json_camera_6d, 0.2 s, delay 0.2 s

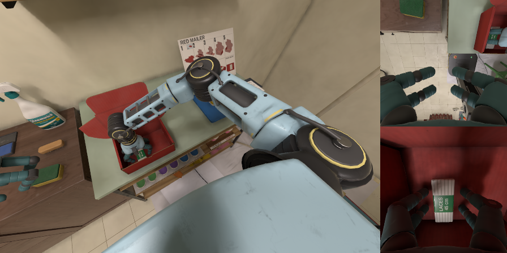R -234 124 591, -3 57 82, 86 -41 31, 57, tips 19 -35 131, 19 38 131, -19 38 131, -19 -38 131. L -396 141 298, -3 57 82, 85 -42 31, 25, tips 19 20 110, 19 -20 109, -19 -20 109, -19 20 109. Base. Head -32 56. Camera 581, 3 -57 -82
{"right": {"position": [-0.234, 0.124, 0.591], "rotation": [-0.511, -0.715, 0.477, 0.859, -0.407, 0.310], "gripper": 0.057, "thumb": [0.019, -0.035, 0.131], "index": [0.019, 0.038, 0.131], "middle": [-0.019, 0.038, 0.131], "ring": [-0.019, -0.038, 0.131]}, "left": {"position": [-0.396, 0.141, 0.298], "rotation": [-0.520, -0.709, 0.476, 0.854, -0.415, 0.314], "gripper": 0.025, "thumb": [0.019, 0.020, 0.110], "index": [0.019, -0.020, 0.109], "middle": [-0.019, -0.020, 0.109], "ring": [-0.019, 0.020, 0.109]}, "base": [0.000, 0.000, 0.000], "head": [-0.553, 0.979]}

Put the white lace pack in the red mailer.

{"right": {"position": [-0.234, 0.118, 0.583], "rotation": [-0.511, -0.715, 0.477, 0.859, -0.407, 0.310], "gripper": 0.053, "thumb": [0.019, -0.036, 0.131], "index": [0.019, 0.034, 0.131], "middle": [-0.019, 0.035, 0.131], "ring": [-0.019, -0.034, 0.131]}, "left": {"position": [-0.396, 0.141, 0.298], "rotation": [-0.520, -0.709, 0.476, 0.854, -0.415, 0.314], "gripper": 0.025, "thumb": [0.019, 0.020, 0.110], "index": [0.019, -0.020, 0.109], "middle": [-0.019, -0.020, 0.109], "ring": [-0.019, 0.020, 0.109]}, "base": [0.000, 0.000, 0.000], "head": [-0.553, 0.979]}
